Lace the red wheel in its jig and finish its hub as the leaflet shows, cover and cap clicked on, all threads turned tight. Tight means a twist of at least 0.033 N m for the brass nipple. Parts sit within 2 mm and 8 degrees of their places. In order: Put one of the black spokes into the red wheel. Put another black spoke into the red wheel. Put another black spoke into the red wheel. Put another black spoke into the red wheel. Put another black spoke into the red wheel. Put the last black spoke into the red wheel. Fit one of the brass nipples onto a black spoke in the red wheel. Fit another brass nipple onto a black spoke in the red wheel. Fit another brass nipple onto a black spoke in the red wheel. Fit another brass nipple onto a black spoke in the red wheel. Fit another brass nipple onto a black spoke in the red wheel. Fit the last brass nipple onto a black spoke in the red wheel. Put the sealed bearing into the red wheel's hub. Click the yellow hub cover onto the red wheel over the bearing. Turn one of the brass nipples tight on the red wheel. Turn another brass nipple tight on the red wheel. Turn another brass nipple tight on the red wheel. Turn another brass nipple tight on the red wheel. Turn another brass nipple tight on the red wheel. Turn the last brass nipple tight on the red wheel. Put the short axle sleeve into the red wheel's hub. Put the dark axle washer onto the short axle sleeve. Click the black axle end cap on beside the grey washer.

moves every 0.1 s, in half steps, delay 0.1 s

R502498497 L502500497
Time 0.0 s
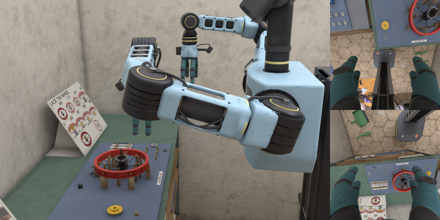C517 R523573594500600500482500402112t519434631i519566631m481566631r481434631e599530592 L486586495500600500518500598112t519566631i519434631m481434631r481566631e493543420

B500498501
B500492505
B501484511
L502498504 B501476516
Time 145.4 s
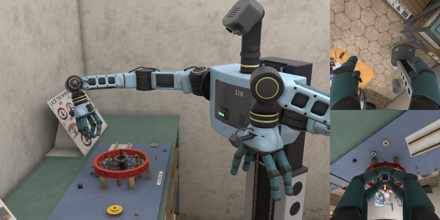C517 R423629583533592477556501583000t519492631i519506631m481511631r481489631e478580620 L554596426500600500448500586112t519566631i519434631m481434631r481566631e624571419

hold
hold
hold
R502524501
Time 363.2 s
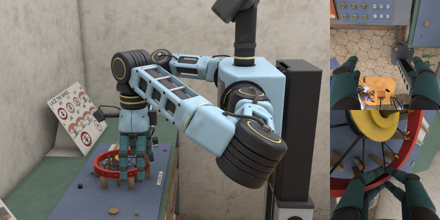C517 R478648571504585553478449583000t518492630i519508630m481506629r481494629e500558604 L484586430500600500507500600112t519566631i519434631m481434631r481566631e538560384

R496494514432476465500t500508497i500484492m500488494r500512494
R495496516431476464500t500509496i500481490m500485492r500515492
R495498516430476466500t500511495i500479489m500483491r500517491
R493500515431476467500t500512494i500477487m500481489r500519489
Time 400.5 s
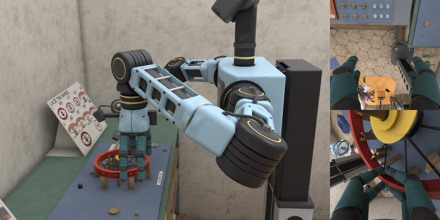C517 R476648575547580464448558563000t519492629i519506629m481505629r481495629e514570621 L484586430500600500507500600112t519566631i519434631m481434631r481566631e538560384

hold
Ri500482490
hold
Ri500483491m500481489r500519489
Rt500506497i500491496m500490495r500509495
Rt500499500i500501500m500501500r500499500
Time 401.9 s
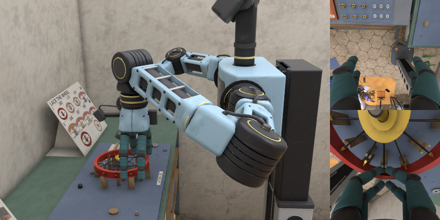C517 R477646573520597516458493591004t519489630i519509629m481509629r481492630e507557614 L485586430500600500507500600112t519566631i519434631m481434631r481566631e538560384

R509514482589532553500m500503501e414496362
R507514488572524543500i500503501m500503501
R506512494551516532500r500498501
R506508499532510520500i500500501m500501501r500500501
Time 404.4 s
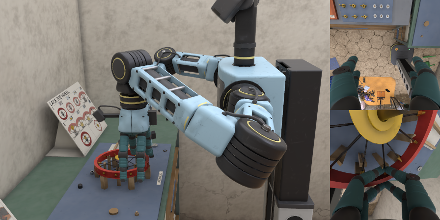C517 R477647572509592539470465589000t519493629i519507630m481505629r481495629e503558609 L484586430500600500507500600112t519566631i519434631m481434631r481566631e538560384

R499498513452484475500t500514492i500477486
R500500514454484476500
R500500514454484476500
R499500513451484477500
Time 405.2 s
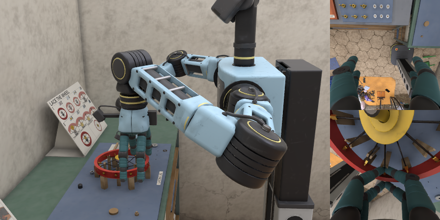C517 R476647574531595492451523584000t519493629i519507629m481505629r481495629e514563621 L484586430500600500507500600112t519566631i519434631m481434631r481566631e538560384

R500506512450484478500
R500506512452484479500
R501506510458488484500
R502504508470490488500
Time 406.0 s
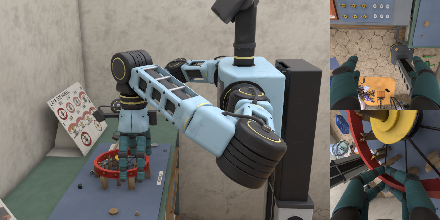C517 R476648575548580463448560562000t519493629i519506629m481505629r481495629e514572621 L484586430500600500507500600112t519566631i519434631m481434631r481566631e538560384

R503500502500500500500
hold
Rt499514493i501478488m500478487
hold
R503500502t499511495i501490495m500490495r500510495
Rt500504498i500494497m500494497r500506497
Rt500501500i500499500m500500499r500501500
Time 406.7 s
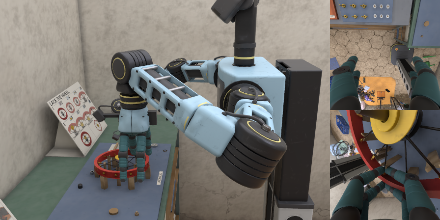C517 R476648575548580463449560562000t519493629i519507630m481505629r481495629e514572621 L484586430500600500507500600112t519566631i519434631m481434631r481566631e538560384

Rt500501500m500500499r500501500
Ri500498499r500501499
Rm500499500r500501499
Rm500498500
Ri500497499m500497500
Rt500503498i500496498m500496499r500502499
Rt500504498m500496499
Ri500495498m500496499
Rt500505498
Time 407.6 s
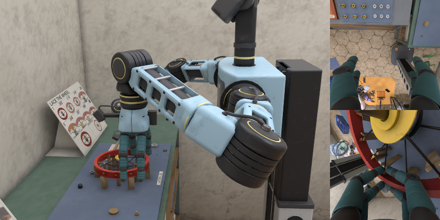C517 R476648575548580463449560561000t520492629i519508630m481506629r481492629e514572621 L484586430500600500507500600112t519566631i519434631m481434631r481566631e538560384

Ri500495498m500496498
Rm500496498
R503500502505502503500t500506498i500494498m500495498
R506500501515504507500r500503499
R510498499527508510500i500493498
R510498499534510514500t500507497i500493497
R510498499530510512500m500498499
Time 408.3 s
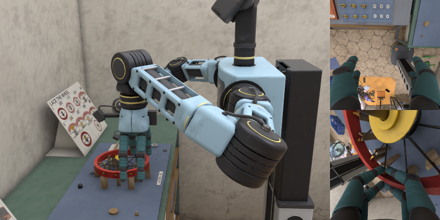C517 R476648575545583468448553567000t520492629i519508630m481505629r481492630e515570622 L484586430500600500507500600112t519566631i519434631m481434631r481566631e538560384

R507500500519506507500t499507497m500499499
Ri500492496
Rt499507497i500491496m500499499
Rt499498501i500500501m500499501r500502501
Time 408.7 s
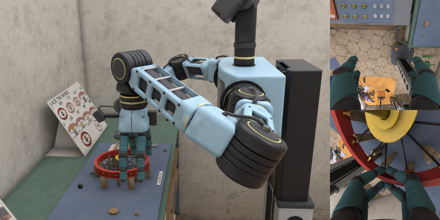C517 R476648574539589478449541575000t519492629i519508630m481506629r481492630e516567623 L484586430500600500507500600112t519566631i519434631m481434631r481566631e538560384

Rt499496502i500502501m500499502
hold
R503500502t499500500i500497499m500498499r500502499
Rt500509496i500485493m500487493r500513493
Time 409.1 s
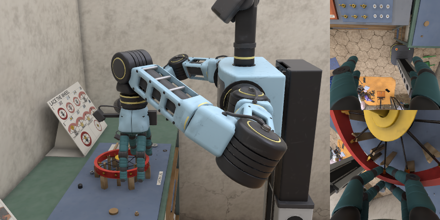C517 R477648575539589478449541575005t519489631i519509631m481507631r481493631e516568623 L484586430500600500507500600112t519566631i519434631m481434631r481566631e538560384

Rt500516492i500476487m500477486r500523486
R502498501497500501500t500513494i500480490m500480489r500520489
R501500503490496496500t500509497i500487494m500486493r500514493
R500500504481494493500i500486493
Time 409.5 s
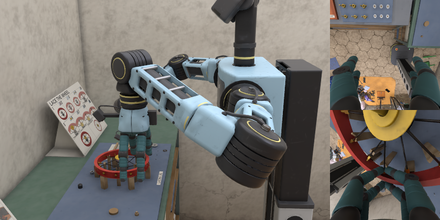C517 R477648575539589478449541575000t518491630i519506630m481505630r481494630e516568623 L484586430500600500507500600112t519566631i519434631m481434631r481566631e538560384

R499502506470490488500t500509496m500485492r500515492
R499504506463488484500t500510496i500485492
R499506506458486484500t500510495i500484492m500484491r500516492
R499504506460488485500i500484491r500517491
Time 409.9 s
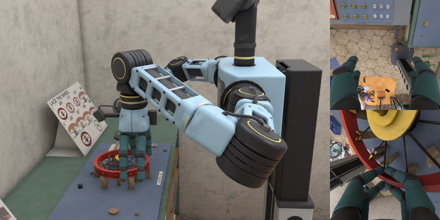C517 R477648575546582467448555565000t518491630i519506630m481505630r481494630e515571622 L484586430500600500507500600112t519566631i519434631m481434631r481566631e538560384

R500504504465490488500t500511495i500483491m500483491
R500502504475494491500t500512495i500482490m500482490r500519490
Rt500512494i500481489m500481489
Rt500514493i500478487m500479487r500522487
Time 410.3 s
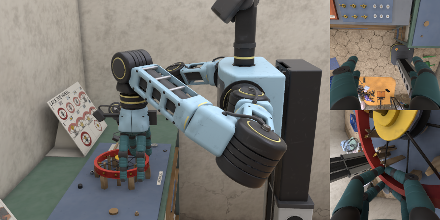C517 R476649576554570454450571549000t519491630i519506630m481505630r481494630e513576619 L484586430500600500507500600112t519566631i519434631m481434631r481566631e538560384

R502502501t500515492i500475485m500476485r500524485
Ri500474483m500475484r500525484
hold
R502500501500500500500
hold
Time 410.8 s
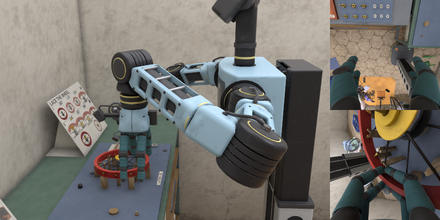C517 R476649576554569453449572547000t519492630i519506631m481505630r481495630e513576619 L484586430500600500507500600112t519566631i519434631m481434631r481566631e538560384

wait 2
R502500501500500500500
hold
Rm500476484r500524484
Rm500477484r500523484
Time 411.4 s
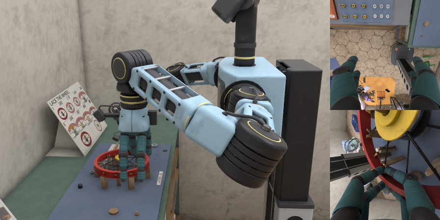C517 R476649576554570453449571548000t519491630i519506631m481505630r481495629e513576619 L484586430500600500507500600112t519566631i519434631m481434631r481566631e538560384

hold
Rt500508496i500486493m500489493r500511493
Rt500499500i500499500m500503500r500497500
Rt500499500i500501500m500505501r500495501
hold
Rm500502500r500498500
hold
Rm500499500r500501500
Ri500500499
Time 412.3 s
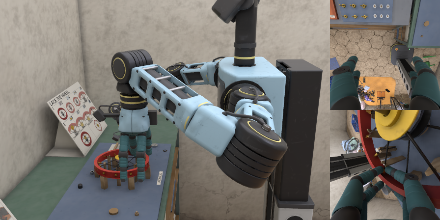C517 R476649576554570453448571548002t519490630i519508631m481508630r481491630e513576619 L484586430500600500507500600112t519566631i519434631m481434631r481566631e538560384

Rm500498500r500502500
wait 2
Rt500501499i500500499
Rm500499500
Rt500499501i500501500m500498501r500502501
Rt500498501m500497501
Rr500503501
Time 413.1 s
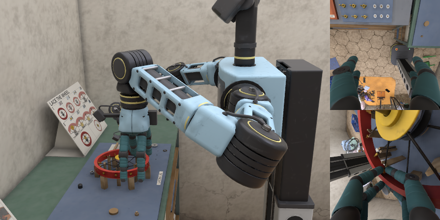C517 R476649576554570453448571548002t519489630i519508631m481507631r481492630e513576619 L484586430500600500507500600112t519566631i519434631m481434631r481566631e538560384

Rt500501500i500498499m500498499r500502499
Rt500507497i500488495m500488494r500511494
Rt500513494i500480489m500480488r500520488
Rt500515492i500476486m500476485r500523486
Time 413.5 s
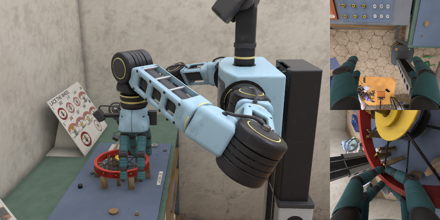C517 R476649576554570453448571548001t519490630i519507631m481506631r481493631e513576619 L484586430500600500507500600112t519566631i519434631m481434631r481566631e538560384

R503500499496500495500i500477486m500477486
R501500498495498492500t500512494i500480488m500480488r500520489
R501500498495498492500t499513494i500478487m500479487r500521488
R502500497499498494500i500477486m500477486r500522487
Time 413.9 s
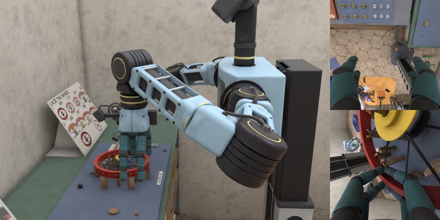C517 R476649576555569453450573547000t519491629i519506630m481505630r481494630e512577618 L484586430500600500507500600112t519566631i519434631m481434631r481566631e538560384

R502500497511502502500
R505498496525508506500t500513494
R506496494535512512500
R506492494538512514500t500512495i500479488m500480488r500520489
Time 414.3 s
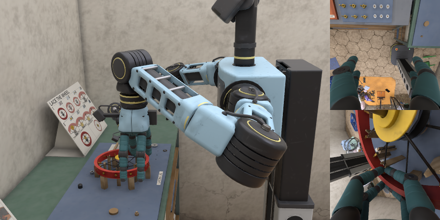C517 R476649575553573458450568554000t518491630i519506630m481505630r481494630e513574620 L484586430500600500507500600112t519566631i519434631m481434631r481566631e538560384

R505494496528508512500t500511496i500482490m500482490r500518491
Rt500512495i500479488m500480488r500520489
Rt500514493i500477486m500477486r500522487
Rt500510495i500483490m500483490r500516491
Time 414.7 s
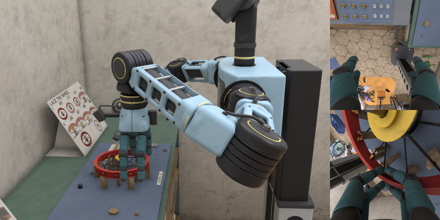C517 R476648575547582467449556565000t518491630i519506630m481505630r481494630e515571621 L484586430500600500507500600112t519566631i519434631m481434631r481566631e538560384

Rt500505498i500490495m500490495r500509496
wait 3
R502500497
hold
hold
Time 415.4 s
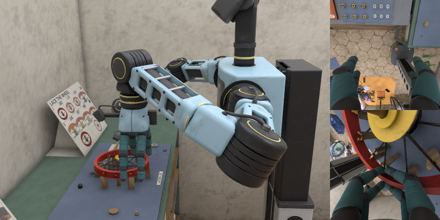C517 R476648575547582467449555566000t518491630i519507631m481505630r481494630e515571621 L484586430500600500507500600112t519566631i519434631m481434631r481566631e538560384

Rt500507498i499486493m500487494r500512494
Rt500508496i499484491m500485492r500515492
Rt500510496i499481490m500483491r500517491
Rt500511495i499479488m500480489r500519489
Rt500506497i499488494m500489494r500511494
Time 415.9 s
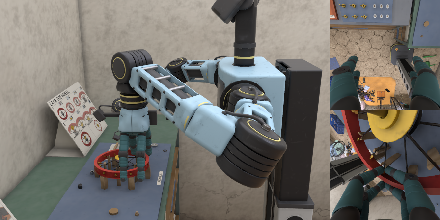C517 R476648575547582467449555566000t518491630i519507630m481505630r481494630e515571621 L484586430500600500507500600112t519566631i519434631m481434631r481566631e538560384

Rt500501500i500499500m500499500r500501500
Rt500498500i500502500m500502500r500498500
Rt500497500i500503500m500503500r500497500
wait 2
R502496501506502501500t500501500
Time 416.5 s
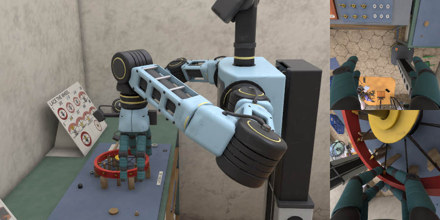C517 R476648575547582467449555565005t518488630i519510631m481508631r481491630e515571621 L484586430500600500507500600112t519566631i519434631m481434631r481566631e538560384

R500490500516506505500
R500486496535512515500t500500501i500501500m500502500r500498500
R506482490561520526500i500503500m500505500r500496500
R511484483584526538500t500498500i500504500
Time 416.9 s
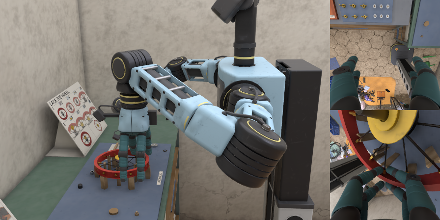C517 R476647575543586473449548572005t518489630i519510631m481509631r481491630e515569622 L484586430500600500507500600112t519566631i519434631m481434631r481566631e538560384

R513490475600532548500t500498500m500504500e455446458
R512498472606536554500t500499500i500501500m500501500e426454421
R511506474605536558500r500500501e407470384
R510510480594532554500
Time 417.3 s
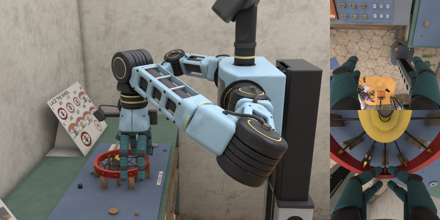C517 R477646572520596519459490591011t518487630i519514631m481513631r481487630e509561616 L485586430500600500507500600112t519566631i519434631m481434631r481566631e538560384

R508514486576524545500
R507512493554516534500
R506510499536510522500
R505506503520506513500i500499500m500499500r500502499
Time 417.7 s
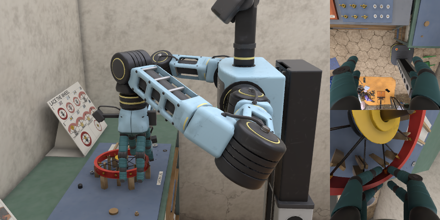C517 R478648570502579561483440578010t518487631i519513631m481513631r481487631e496561597 L484586430500600500507500600112t519566631i519434631m481434631r481566631e538561384

Rt500502500i500496499m500496499r500506498
hold
Rt500502500i500496499
Ri500497499m500497499r500503499
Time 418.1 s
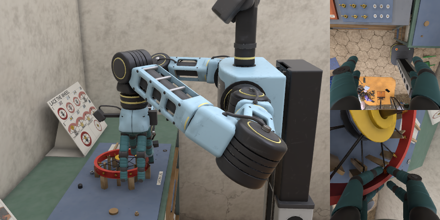C517 R478648571500574568489433573006t518489630i519511630m481510630r481491630e494562593 L484586430500600500507500600112t519566631i519434631m481434631r481566631e538561384

Rt500501499i500497499
Rr500502500
Rt500501500
hold
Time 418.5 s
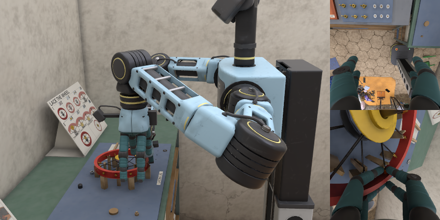C517 R478648571500574568489433573003t518490630i519510630m481508629r481494629e494562593 L484586430500600500507500600112t519566631i519434631m481434631r481566631e538561384

hold
Rm500498500
hold
Ri500496499
Rr500502499
Rt500501499
R502500504m500498499
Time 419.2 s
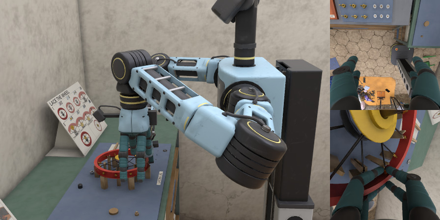C517 R478648571500574568489433573003t518491630i519509630m481508630r481494630e494562593 L484586430500600500507500600112t519566631i519434631m481434631r481566631e538561384

hold
Rt500501500
hold
hold
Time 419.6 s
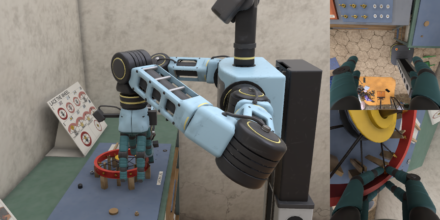C517 R478648571500574568489433573002t518491630i519509630m481508630r481494630e495562593 L484586430500600500507500600112t519566631i519434631m481434631r481566631e538561384

Rt500503499i500495498m500496498r500504498
Rt500506498i500490496m500491496r500509496
R502500501498500499500i500489496m500490496
R502500501493498496500t500506498i500489495r500509496
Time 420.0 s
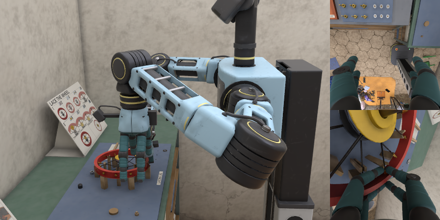C517 R478648571500574568489433573001t518491630i519509630m481507629r481494629e495562593 L484586430500600500507500600112t519566631i519434631m481434631r481566631e538561384

R501498503485496493500i500489495r500509496
R501496506477492488500
R500496507472490485500t500506497i500487494m500489495r500511495
R500496507467490482500t500505498i500488495m500491496r500509496
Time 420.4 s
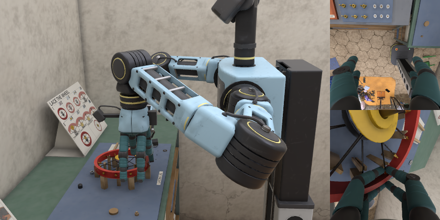C517 R478648571501578563485438577000t518492630i519508630m481506630r481495629e496561597 L484586430500600500507500600112t519566631i519434631m481434631r481566631e538561384

R500496507468490480500
R500496507471492482500
R500496504479492489500t500506497i500487494m500489495r500511495
R501498503487496494500
